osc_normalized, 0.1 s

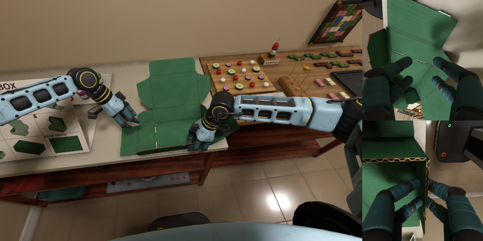R 392 -97 47, -5 31 -95, -100 -2 5, 0, tips 18 -9 129, 19 4 129, -19 6 130, -19 -6 130. L 507 140 99, -5 -40 -91, 93 32 -19, 32, tips 19 24 131, 19 -24 131, -19 -25 131, -19 24 131. Base. Head -7 55. Camera 123 -8 603, 57 -8 -81, -13 -99 0

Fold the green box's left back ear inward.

[0.000, 0.000, 0.000, 0.000, 0.000, 0.000, 1.00, 0.000, 0.000, 0.000, 0.000, 0.000, 0.000, 0.000, 0.000, 0.000, 0.000, 0.000, 0.000, 0.048, 0.015, -0.078, 0.006, 0.019, 0.010, 0.43, 0.000, 0.000, 0.000, 0.000, 0.000, 0.000, 0.000, 0.000, 0.000, 0.000, 0.000, 0.000, 0.000, 0.000, 0.000, 0.000, 0.000]
